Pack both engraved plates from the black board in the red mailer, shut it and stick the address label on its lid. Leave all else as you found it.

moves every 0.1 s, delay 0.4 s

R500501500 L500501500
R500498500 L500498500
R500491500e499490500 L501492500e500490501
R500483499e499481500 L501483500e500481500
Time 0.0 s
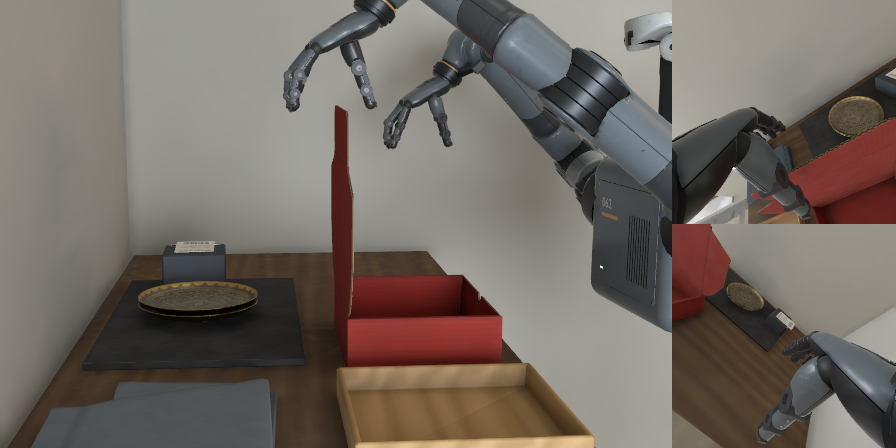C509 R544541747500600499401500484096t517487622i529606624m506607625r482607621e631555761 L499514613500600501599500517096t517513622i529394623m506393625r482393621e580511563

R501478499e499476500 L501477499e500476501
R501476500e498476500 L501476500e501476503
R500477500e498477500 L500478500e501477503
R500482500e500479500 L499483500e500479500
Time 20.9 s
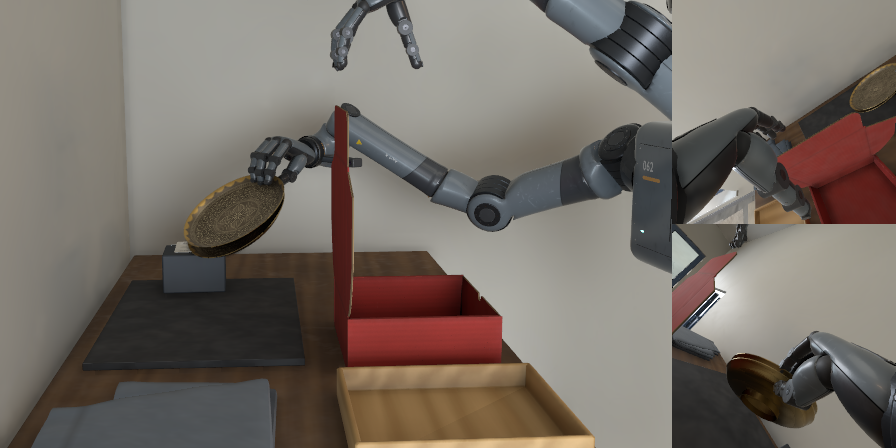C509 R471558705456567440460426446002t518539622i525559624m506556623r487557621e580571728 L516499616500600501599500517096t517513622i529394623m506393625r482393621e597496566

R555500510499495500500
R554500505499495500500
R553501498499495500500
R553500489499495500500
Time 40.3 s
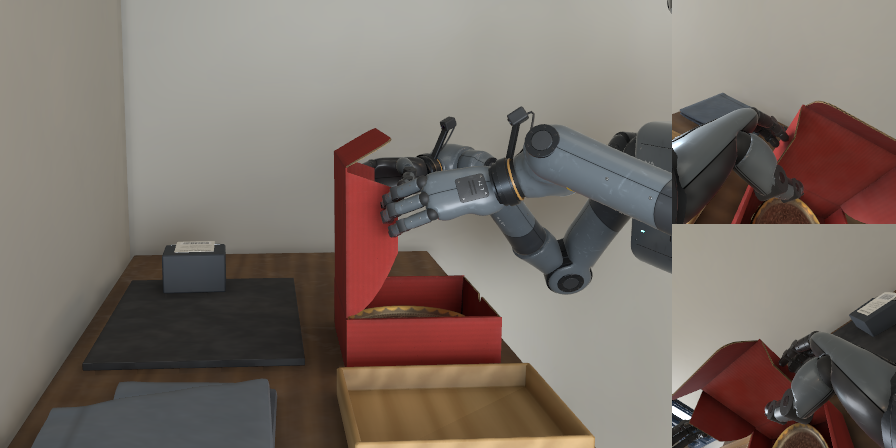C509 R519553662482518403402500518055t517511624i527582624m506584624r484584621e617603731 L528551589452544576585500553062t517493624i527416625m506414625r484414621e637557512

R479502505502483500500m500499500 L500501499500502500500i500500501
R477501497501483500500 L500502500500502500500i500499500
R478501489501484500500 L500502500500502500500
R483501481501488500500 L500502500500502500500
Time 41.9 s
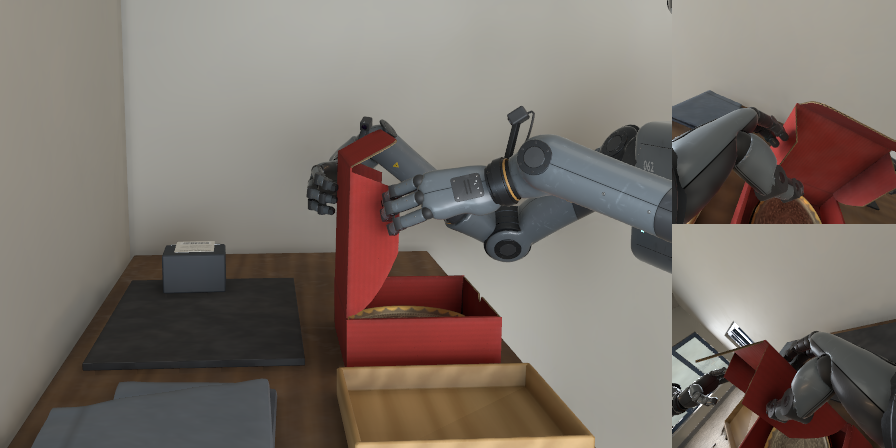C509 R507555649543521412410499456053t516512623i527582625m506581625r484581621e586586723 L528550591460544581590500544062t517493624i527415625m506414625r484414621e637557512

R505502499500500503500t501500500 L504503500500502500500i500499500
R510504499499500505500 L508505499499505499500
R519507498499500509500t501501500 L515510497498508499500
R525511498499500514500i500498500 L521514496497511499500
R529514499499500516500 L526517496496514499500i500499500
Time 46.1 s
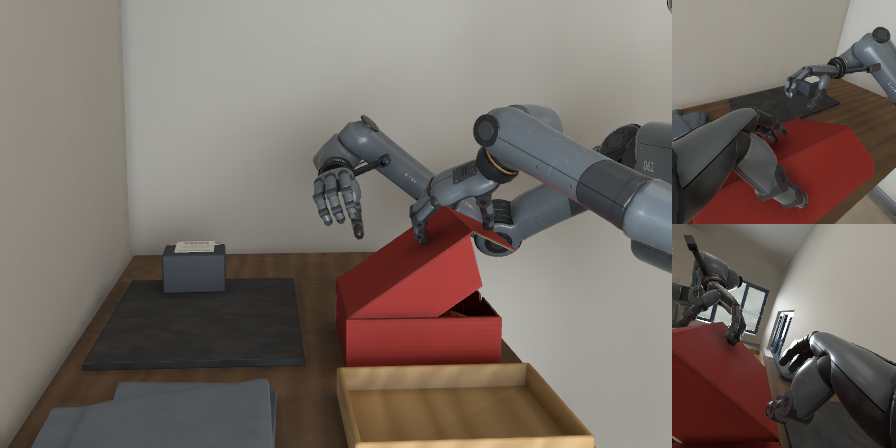C509 R507568652522576439469446422053t517512623i527582625m506582625r484582621e580582717 L547562620509582557599497489084t517504624i528403625m506403625r483403621e615554521

R487519468507496512500t500502500i500497500m500497500 Lr500504500
R487519467507496512500
R487519468507496512500t501508498i500495499m500497499
R489522472506496511500t500501500i500499500m500499500
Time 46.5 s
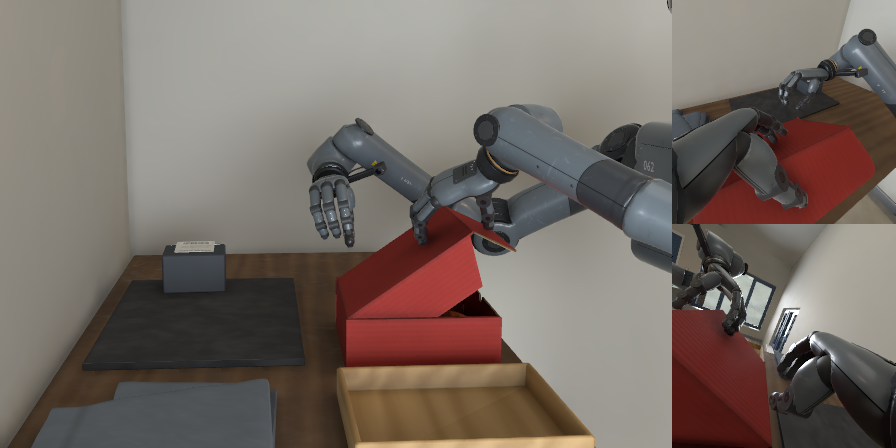C509 R504573645517581444477448418028t517524623i525568625m506569625r485569621e577581713 L547562620509582557599497489084t517504624i528403625m506403625r483403621e615554521

R492526478504497509500t500505499i500497499m500498499
R497530487503499505500t499498501i500502500m500501500 L501503501500500502500
R502531494501500503500t500499501 L501505501500500505500r500503501
R506525498 L501508502500500509500
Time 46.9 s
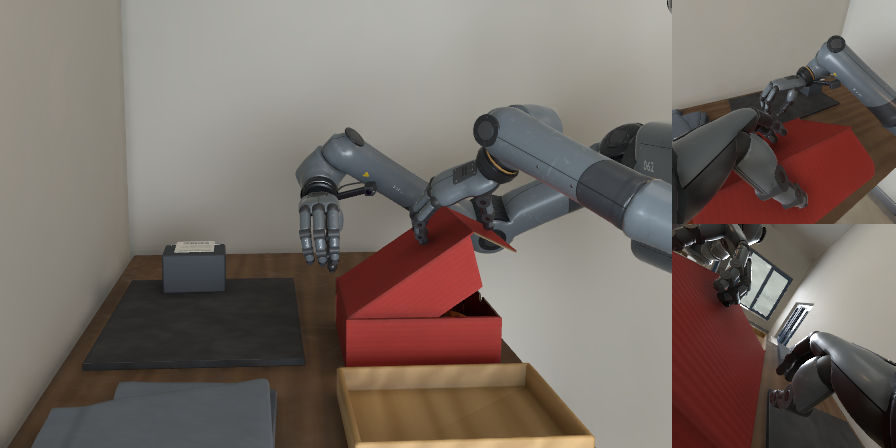C509 R497582631506588453491454412021t517527623i525565624m506566624r486566621e573577704 L547562620509582557599497489084t517504624i528403625m506403625r483404621e615554521

R508517500 L500511502499501512500
R507508501 L498514501499501512500t500499500r500499500
R505504500 L495517501500500511500
R503501500 L493518500500500509500t500498500r500497499
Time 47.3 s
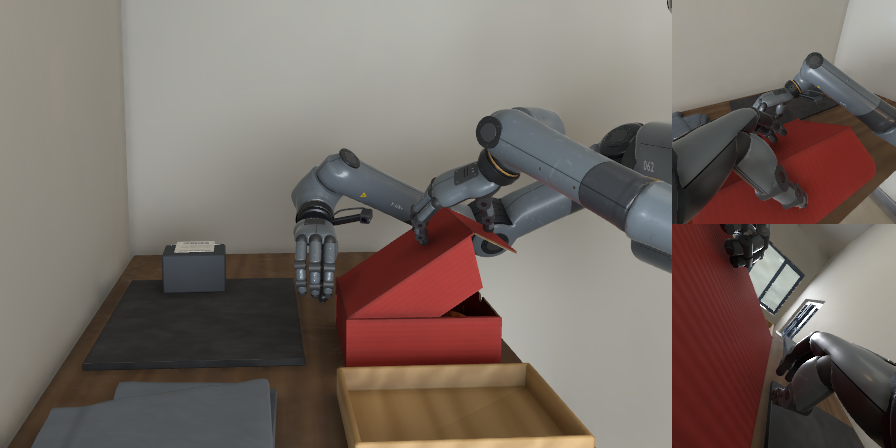C509 R496594624499591458497458409020t517528623i525564624m506565624r486566621e573579699 L547563620506582557599500489084t517504624i528403625m506403625r483405621e616554520

R501501500 L493519500500500507500t500497501
Ri500501501 L496520500499500507500t499495501
L501520500499500508500
L506518500500500508500t499493501
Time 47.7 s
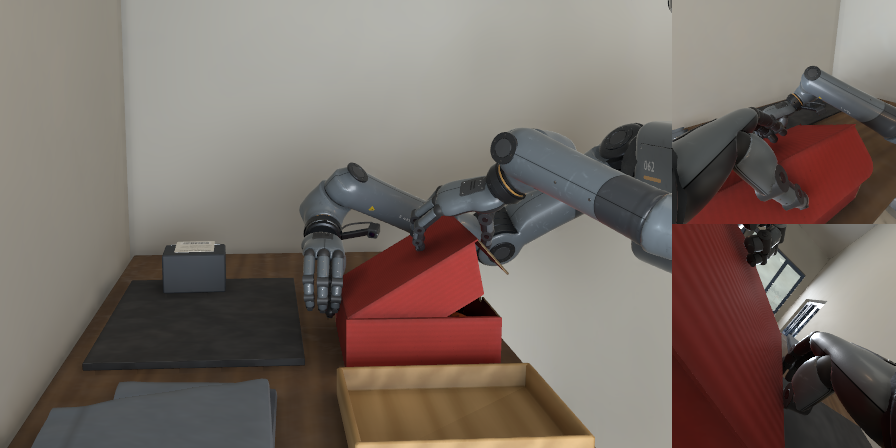C509 R499598624498590457497457410021t517528624i525565624m506566624r486566621e576583701 L545569621491582556598518488086t517506623i528403625m506403625r483405622e621558518

L509517500500499506500t499493501
L512513500500499500500
L514509499500500494500t499494501
R498498500i500499500 L513508499501500488500t499497501r500505501
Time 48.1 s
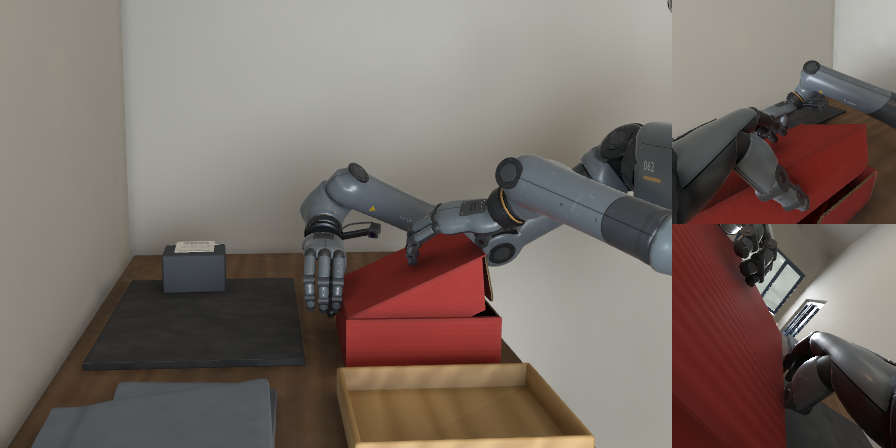C509 R499598624499590457497457410021t517528624i525566625m506566624r486566621e576583701 L544576621483581555595529487086t518506623i528403625m506403625r483403621e625561517

R496494500 L510507499501500485500t500502500r501505501
R493483500 L506509500501500484500r501506501
R491472500 L502511500501500484500t501503499
R493461501 L500510500501500488500r501506501
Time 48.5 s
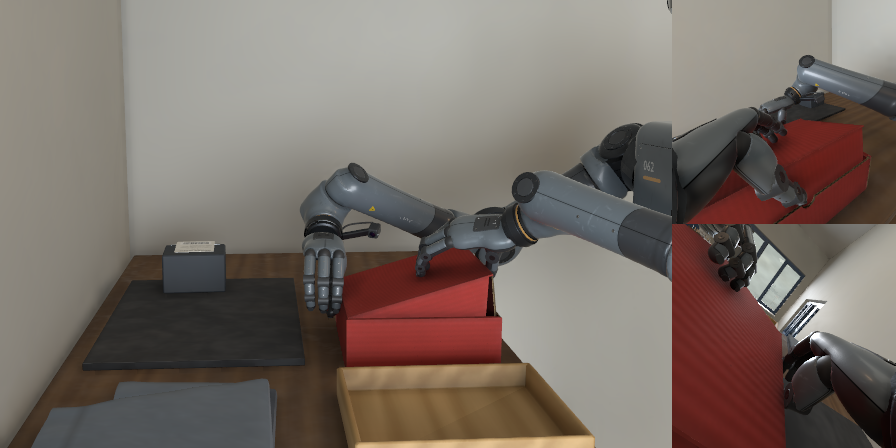C509 R499598624499590457497457410021t517528624i525566625m506566624r486566621e575583701 L550580620484582556596526488080t517500624i528403625m506403625r483400620e628561516

R495456503500502500500t500498500i500503500m500502501r500502500 L500507500500500493500
R494462512500505501500t500493500i501507500m500507501r499506500e495485510 L501498500500500496500
R492474522499509502500t500494500m500506500e499493518 L501489500t500503500i500498500m500498500r500501501
R487488532497513503500 L499474500500500500500r500498501
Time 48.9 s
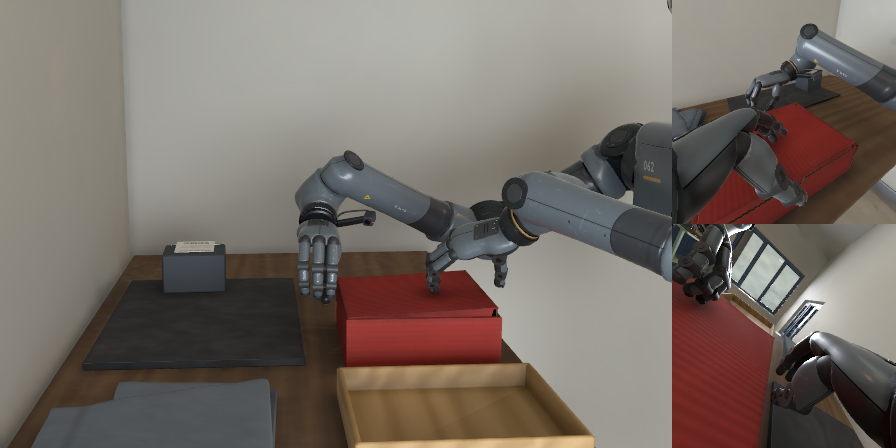C509 R496590624499590457497457410021t517528624i525565625m506566624r486566621e573579700 L552583620501582557599507488082t517502624i528403625m506403625r483403621e626561517

R484497540496517503500 L498463499499501501500t500496500i500503500m500502500r500503500
R483502544496518503500 L496465497495502501500t500488500i499510500m500509500r501509499
R483503544497518504500 L494474493491503502500t500488500i499512500m500511500r501509499
R482504543497518504500 L491486489488505504500t500488500i499511500m500511500r501510500
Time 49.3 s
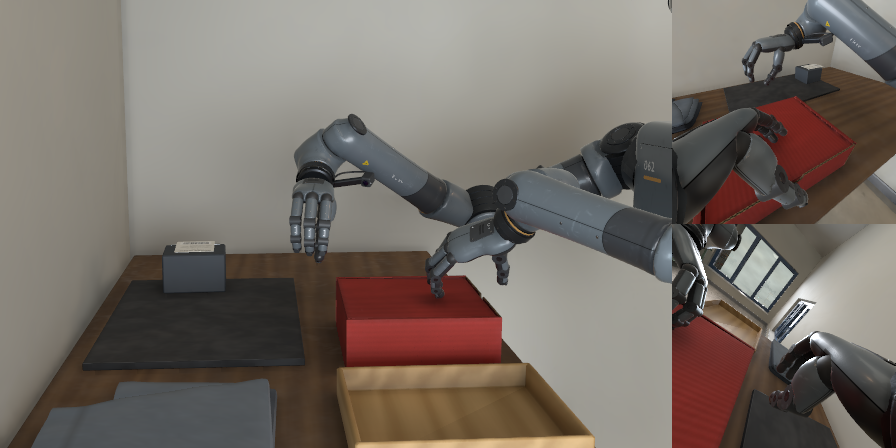C509 R493574629494590457491457410031t517523624i526571625m506571625r485571621e571573703 L553582620507582557599500488085t517504623i528403625m506403625r483406622e624560517

R482503542496518504500 L489496487485506505500t500488500i499512500m500512500r501512500
R482503543496519504500 L488500486484506505500t500489500i499512500m500512500r501512500
R482503544497519504500 L488501486483507505500t500490500i499512500m500512500r501511500
R482503543497518504500 L489502486483507505500t500491500i500505500m500506500r500505500
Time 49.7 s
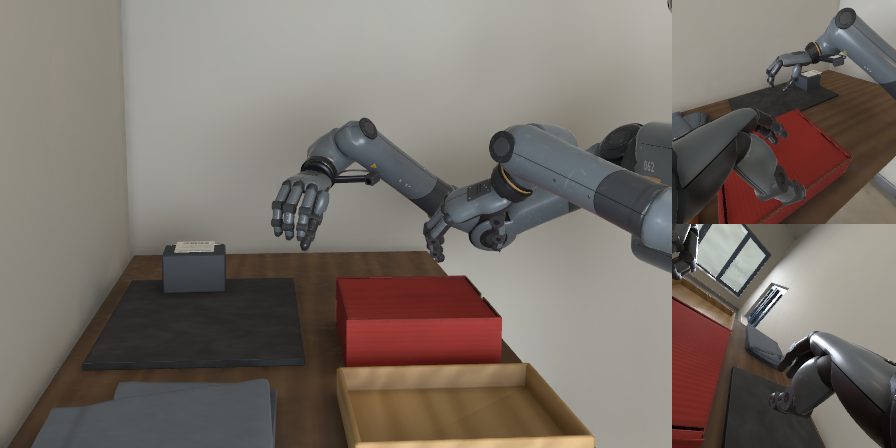C509 R485574648478587456471451418034t517522624i526572625m506572624r485572621e577579714 L551568618507586551599501486068t517495624i527411625m506410625r484412621e619553518

R482502542497518504500 L489502486483506506500t500498500i500505500m500506500r500504500
R482503542497519504500 L489502486484506505500t500498500
R482503543496519504500 L490501487486506504500t500498499i500503499m500502499
R482504543496519504500 L493501491489505504500t500491498i500506499m500503499
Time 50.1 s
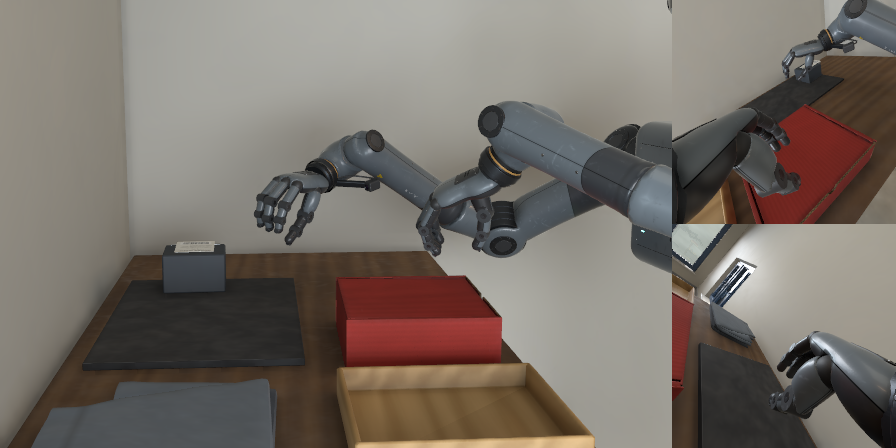C509 R477575667462583460452445431034t517522624i526572625m506572624r485572621e583584721 L546567612504596529597504476040t517482624i526426625m506424625r485426621e615548520

R482503542497519504500 L495501494492503503500t500499500i500501500m500501500
R481503542497519504500 Lt500497500i500502500m500502500
R481503542497519504500 Lt500503501i500497500m500499500
R481503541497518504500 L500501499m500499500
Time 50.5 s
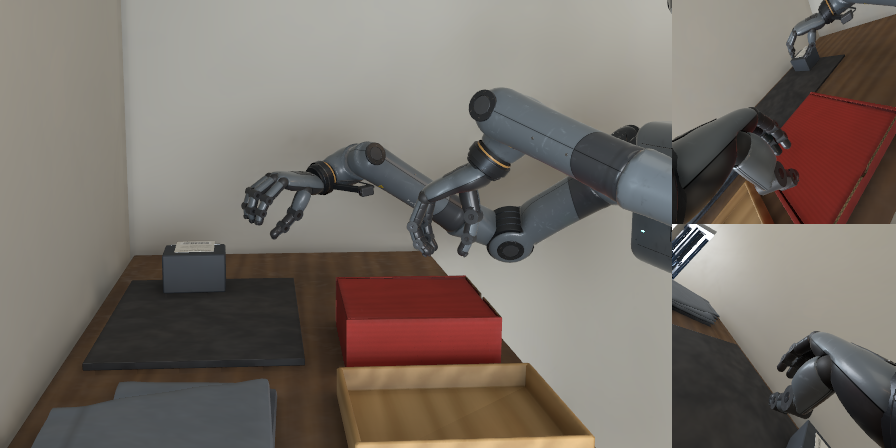C509 R468575686447579469439439450034t517522624i526572625m506572624r485572621e588587724 L541568605498600506594504466031t517478623i526431625m506430625r485430621e613544522

R481502542497519504500
R481502542497519504500
R481504541497519504500
R482509535497516503500
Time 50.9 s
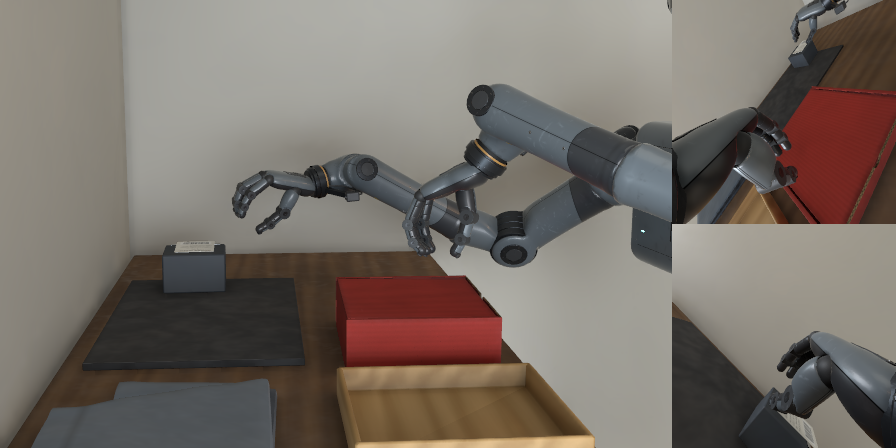C509 R459576707435574483431433474034t517522624i526572625m506572624r485572621e589589722 L540568603496600499593504463026t517474623i525432624m506431624r485430621e612543522

R484517527498513503500
R488525516499508502500
R491531506
R494526501
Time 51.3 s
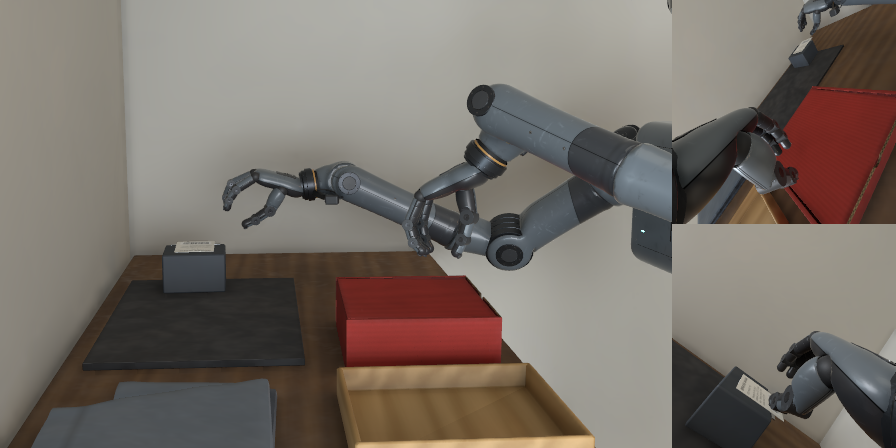C509 R451577726428570498430428496034t517522624i526572625m506572624r485572621e584589715 L540568603496600499593504463029t517476623i526431624m506431624r485430621e612543522

R496518500500501500500
R498509499
R500504499
hold
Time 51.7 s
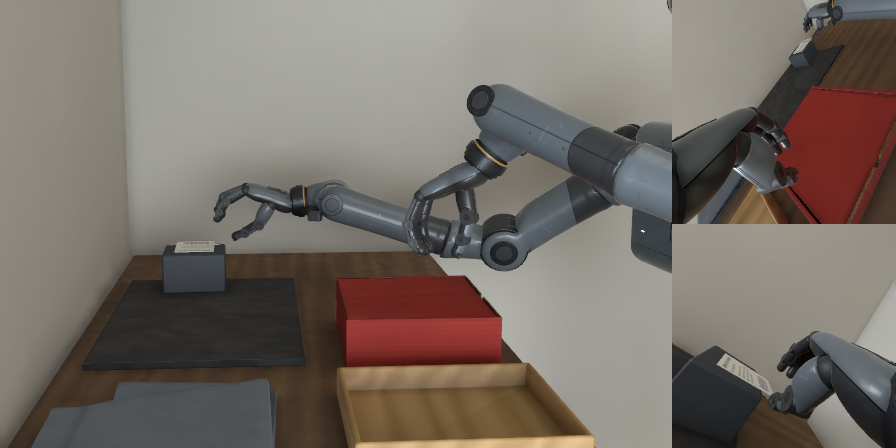C509 R446586733427568504432427504034t517522624i526572625m506572624r485572621e582588712 L540568603496600499593504463029t517476623i526431624m506431624r485430621e612543522

hold
R497502501
R493503501
R489503500
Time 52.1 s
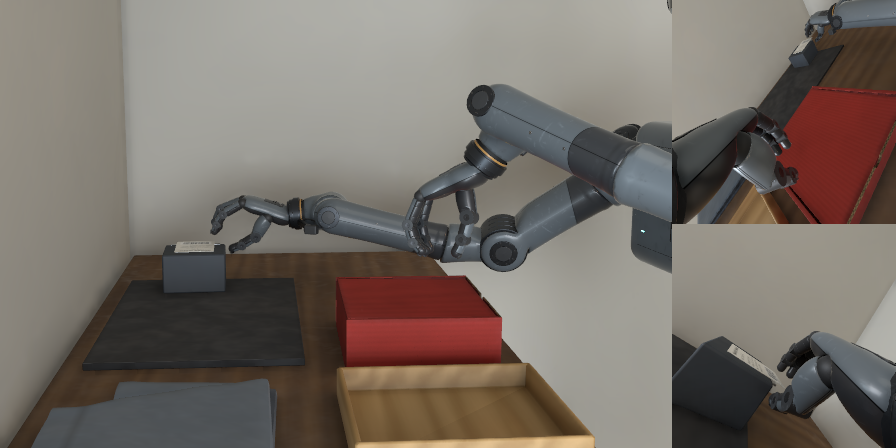C509 R445591732427568504432427504034t517522624i526572625m506572624r485572621e582588711 L540568603496600499593504463029t517476623i526431624m506431624r485430621e612543522

R485504500
R483506500
R483506500
R487504500
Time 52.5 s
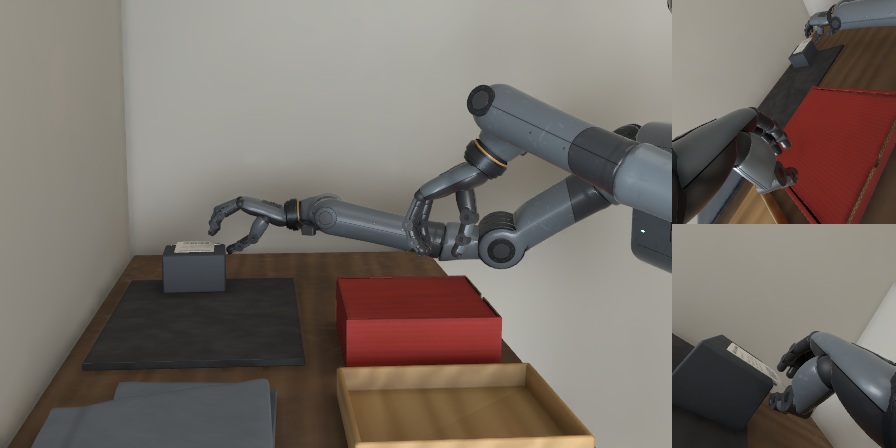C509 R443591733427568504432427504034t517522624i526572625m506572624r485572621e581587711 L540568603496600499593504463029t517476623i526431624m506431624r485430621e612543522

R492502500
R496502500
hold
Rt502501499
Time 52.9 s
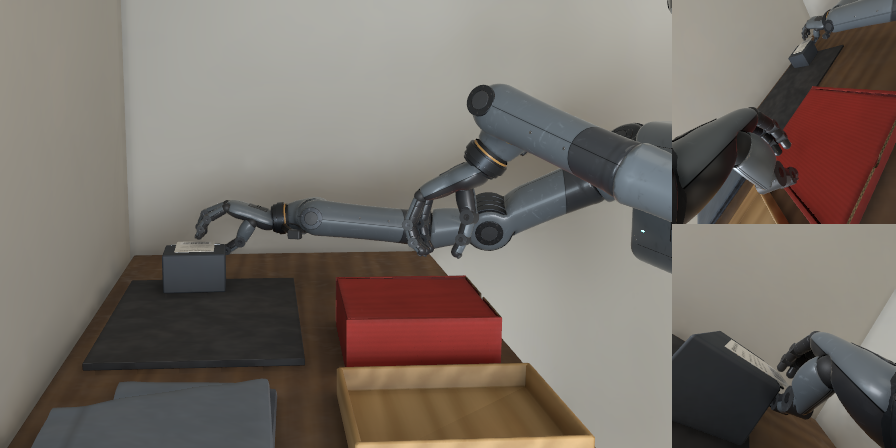C509 R436593733427568504432427504034t516521624i526572625m506572624r485572621e573575710 L540568603496600499593504463029t517476623i526431624m506431624r485430621e612543522

Rt501505499i500496499m500497500r500496500
Rt501506500i499494500m500495500r501494500
Rt501504500
Rt501503500i500495500m500495500r501494500
Rt501504500i499494500m500495500r501494500
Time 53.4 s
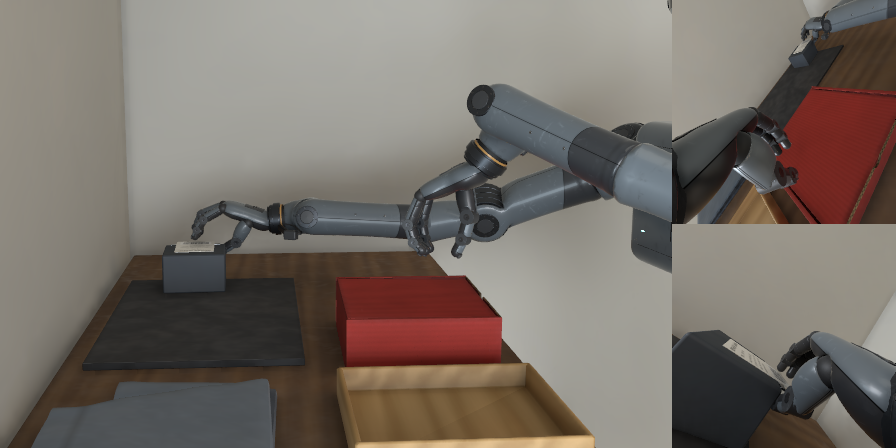C509 R435594733427568504432427504034t516522623i526572625m506572624r485572621e572573710 L540568603496600499593504463029t517476623i526431624m506431624r485430621e612543522

Ri499494500m500495500r501494500
Rt501504500i500499500m500495500r501494500
Rt502504499i500496498m500499499
Rt502507499i500495498m500499499
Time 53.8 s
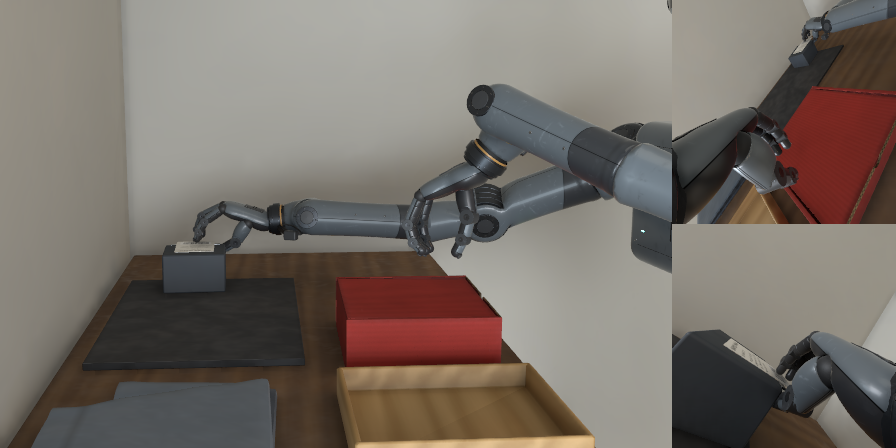C509 R435594733427568504432427504024t516525623i525566625m506567624r486566621e572573710 L540568603496600499593504463029t517476623i526431624m506431624r485430621e612543522

Rt502509499i499494499m500497499r500498499
Rt502509498m500496499
Rt502509498i499494499
hold
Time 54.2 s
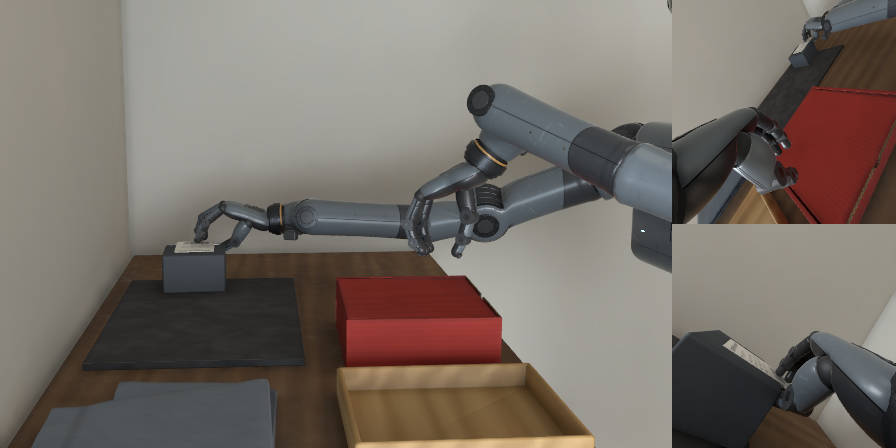C509 R435594733427568504432427504020t515526623i525562625m506564625r486558621e572573710 L540568603496600499593504463029t517476623i526431624m506431624r485430621e612543522

Rt502510497i499493497m500495498
R499498499t502511497i499492497
R499495500
R499489499t503512497i499492497m500495498
R500482499t503514497i499492497
R500473496t504516496
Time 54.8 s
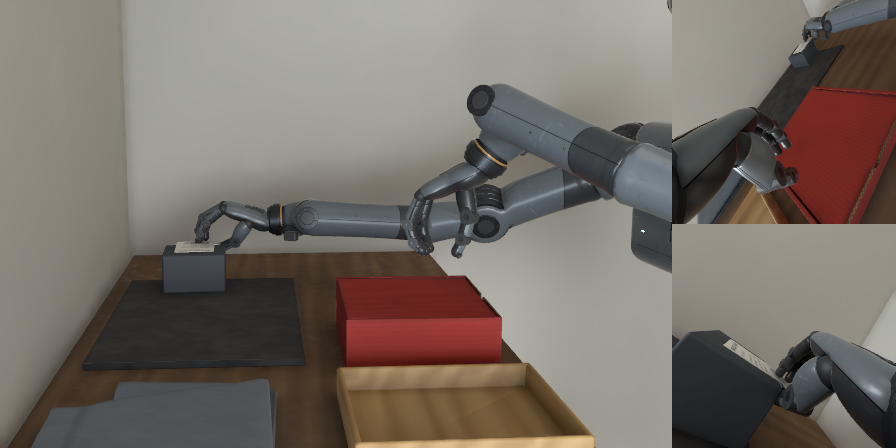C509 R435594733427568504432426504016t515529622i525561625m506563625r487556621e572574710 L540568603496600499593504463029t517476623i526431624m506431624r485430621e612543522

R500471494t503510498i500496499m500499500r500499500
R501470494t501507498i500496499m500497500r500498500
R501469494t501507498i499494499m500496499
R501469494t501508497i499492498m500496499r500497500
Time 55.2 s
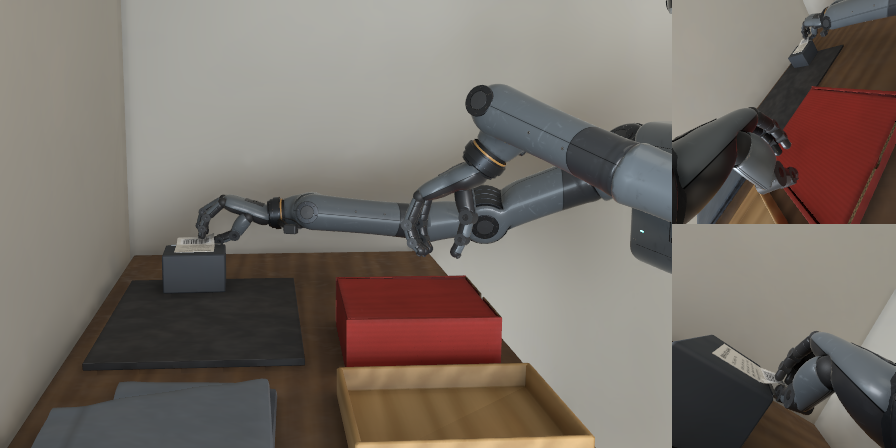C509 R435589733427568504432427504001t517538620i524553622m506558623r487556621e573574710 L539568603496600499593504463029t517476623i526431624m506431624r485430621e612543522

R502470493t501509497m500496499
R502477495t501510496i499492497r500498500 L500501500
R501486497t501511496r500498500 L500501501
R500495498i499492497m500496499 L500501500
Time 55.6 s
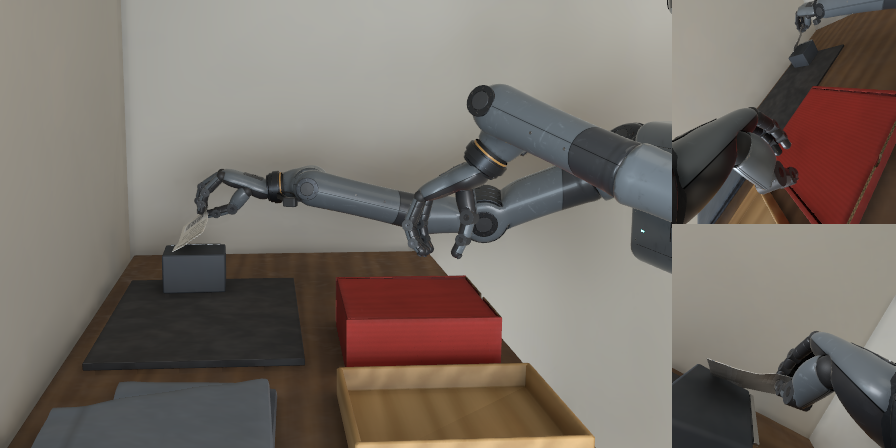C509 R435575730427568504432427504000t518541621i524553623m506557623r487554621e572573708 L540568603496600499593504463029t517476623i526431624m506431624r485430621e612543522

hold
Rt501511496i499491497r500499500
Rt501512496r500499500
R501501499m500496499
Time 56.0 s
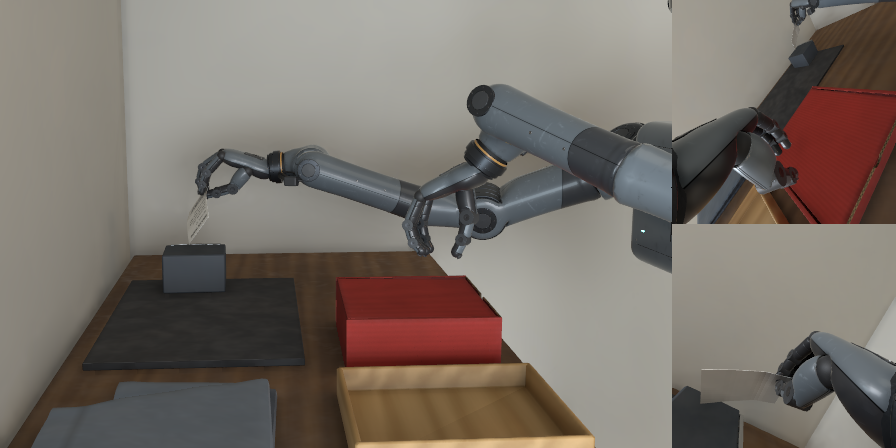C509 R436566728427568504432427504000t517541621i524552623m506556623r487551621e571572708 L540568603496600499593504463029t517476623i526431624m506431624r485430621e612543522

R505501494500498500500t501513495i499491496r500499500
R511501487500494500500
R521500477500490500500e515523509
R529500468500486500500t502515495i499489496m500494498r500499500
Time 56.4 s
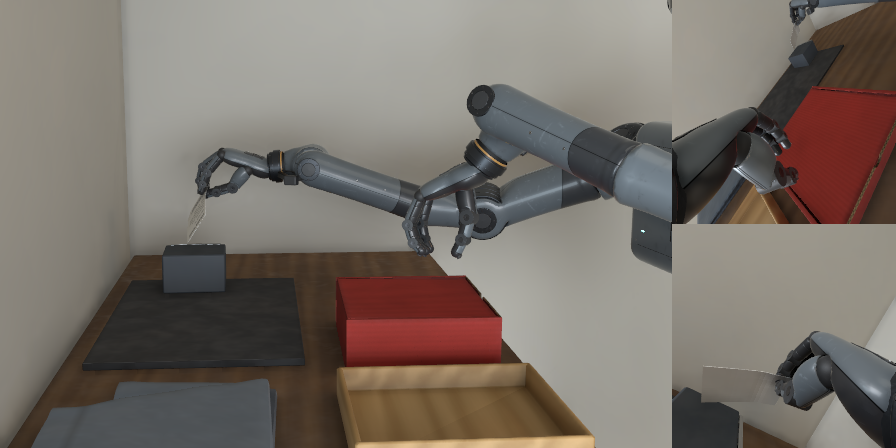C509 R436566728427568504432427504000t517541621i524551624m506556624r487551621e571572708 L540568603496600499593504463029t517476623i526431624m506431624r485430621e612543522

R534501462500483500500t502517493i499488495m500494497
R536501458500482500500t503520492i499486494m500493497
R536501457500482499500t503521490i499485492
R536501458500481499500t503522490i499484493m500492497r500498500
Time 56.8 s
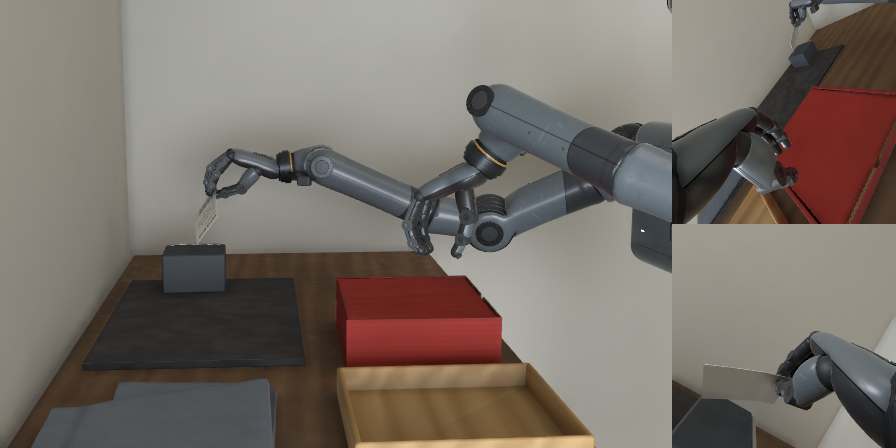C509 R442566720427568497432427497000t517541621i524551624m506556624r487550621e575578710 L540568603496600499593504463029t517476623i526431624m506431624r485430621e612543522

R536500458500481500500
R536501458500481500500
R535501459500482499500
R535500459500482499500e510506506
